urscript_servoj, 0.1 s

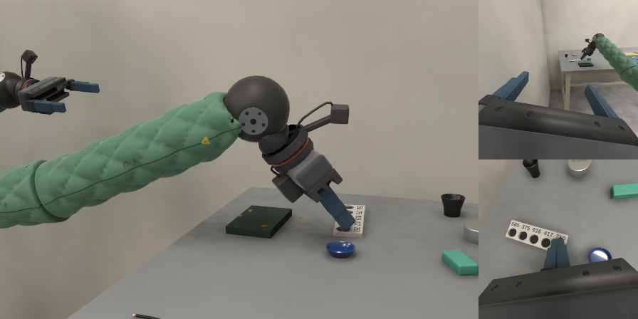R joints 20 -3 44 99 0 -77 154, 736 -636 844, 57 -22 -79, -35 -94 0, 0. L joints -9 20 -16 128 70 -40 117, 574 38 988, 54 -84 -7, -82 -50 -26, 110. Torso joints 811. Camera 207 -1166 1093, 54 81 -21, 83 -56 -3
servoj([0.3565, -0.0467, 0.7658, 1.7312, -0.0051, -1.3523, 2.6845]) # right
rq_move(255) # right
servoj([-0.1548, 0.3482, -0.2820, 2.2318, 1.2265, -0.6944, 2.0441]) # left
rq_move(0) # left
set_torso([0.811])

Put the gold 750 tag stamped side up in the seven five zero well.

rq_move(239) # right
